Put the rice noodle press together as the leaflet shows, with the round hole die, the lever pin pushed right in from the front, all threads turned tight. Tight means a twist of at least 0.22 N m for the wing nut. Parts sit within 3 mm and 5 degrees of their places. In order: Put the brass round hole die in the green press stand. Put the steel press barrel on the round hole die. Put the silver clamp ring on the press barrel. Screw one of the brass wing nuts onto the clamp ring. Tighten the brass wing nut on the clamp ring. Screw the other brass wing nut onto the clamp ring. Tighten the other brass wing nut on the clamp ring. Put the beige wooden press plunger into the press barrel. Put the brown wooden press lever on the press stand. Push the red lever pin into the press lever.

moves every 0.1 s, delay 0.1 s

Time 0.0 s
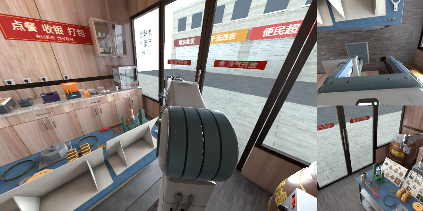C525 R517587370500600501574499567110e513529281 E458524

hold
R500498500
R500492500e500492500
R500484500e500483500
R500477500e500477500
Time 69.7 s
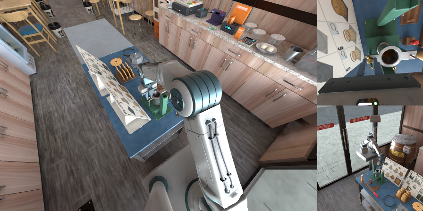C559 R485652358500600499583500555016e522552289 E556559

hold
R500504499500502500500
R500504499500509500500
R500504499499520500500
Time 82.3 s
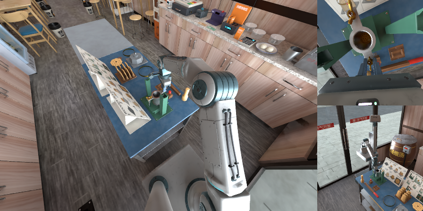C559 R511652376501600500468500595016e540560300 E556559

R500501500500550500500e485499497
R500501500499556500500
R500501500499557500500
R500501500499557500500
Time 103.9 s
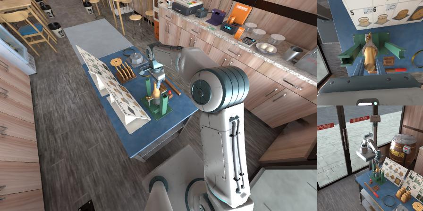C559 R498633367500600501442499581031e534549290 E556559

R500524500
R500524500
R500523500
R500519500
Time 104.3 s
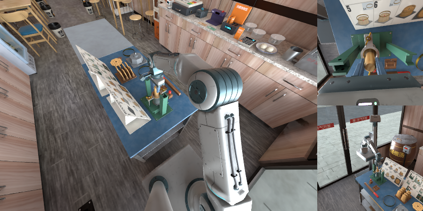C559 R498644367500600501442499581031e534552293 E556559

R500514500
R500508500
R500504500
hold
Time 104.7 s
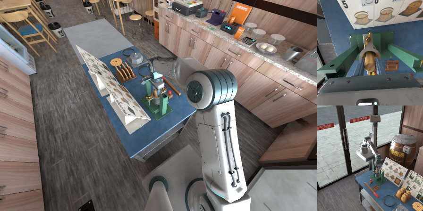C559 R498650367500600501442499581031e534554295 E556559

hold
hold
R500500500500500500515
hold
hold
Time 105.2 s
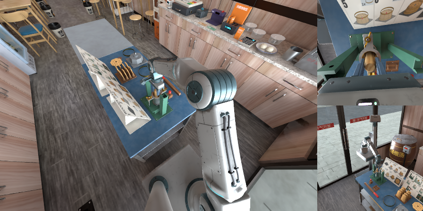C559 R498650367500600501442499581039e534554295 E556559

hold
R501492499
R501478499
R507462500500502500500
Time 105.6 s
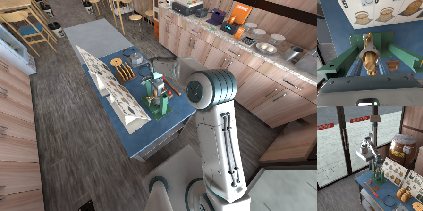C559 R498649367500600501442500581046e534554294 E556559

R516449500500503500500
R532453500500506500500
R549468500500509500500
R561490500499512500500
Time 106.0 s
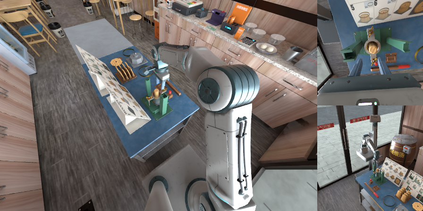C559 R507631367500600501447499585046e538547289 E556559

R564508501499512500500e524492494
R564519500500512500500e522496497
R563524500500512500500
R564524501500512500500
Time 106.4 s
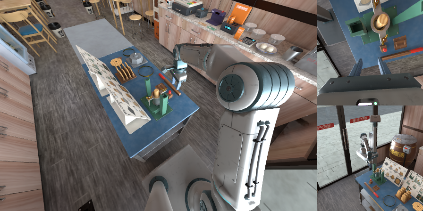C559 R533634367500600501462499593046e548543286 E556559

R563524501500512500500
R559523500500511499500
R552520500500510500500
R542516501500508500500
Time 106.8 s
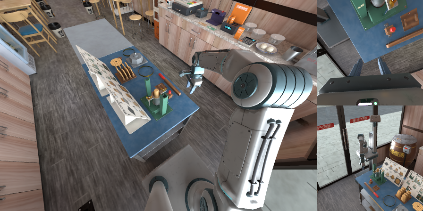C559 R557644367500600501477500597046e558545287 E556559

R530511501500506500500
R517507500
hold
R502500500500501500500
